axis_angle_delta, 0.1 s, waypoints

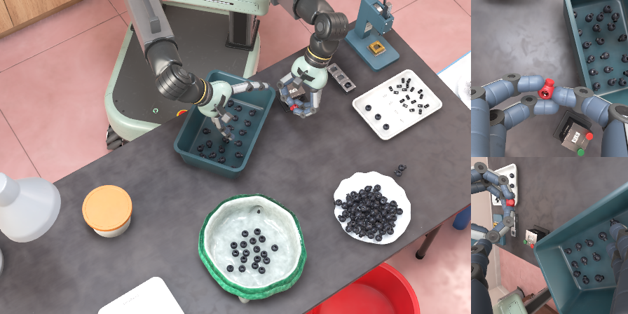R 545 315 900, -31 60 -74, 60 -47 -64, 126, tips 0 -75 146, 12 74 147, -12 74 147. L 497 425 870, 36 -22 -90, -44 -89 4, 0, tips 0 11 129, 12 -13 131, -12 3 126. Camera 1510 472 2423, -48 -9 -87, -20 98 1

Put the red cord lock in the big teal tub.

right position: -0.1 0.1 -0.1
left position: 1.9 3.5 -4.0; rotation: 0.09 0.69 0.72 14.9; thumb: 0.0 -1.3 -0.7; index: 0.0 2.3 -1.7; middle: 0.0 0.5 -0.4
